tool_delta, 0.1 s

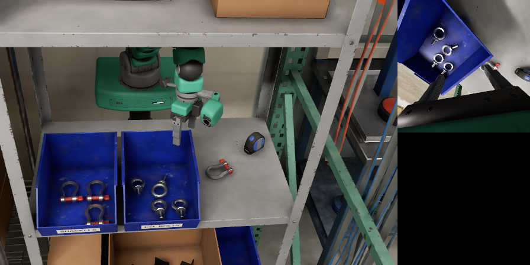R 28 936 1088, -1 99 -10, 42 10 90, 92. Camera 1137, 5 65 76, 100 -8 0

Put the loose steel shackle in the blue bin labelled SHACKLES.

R484515501498500481500
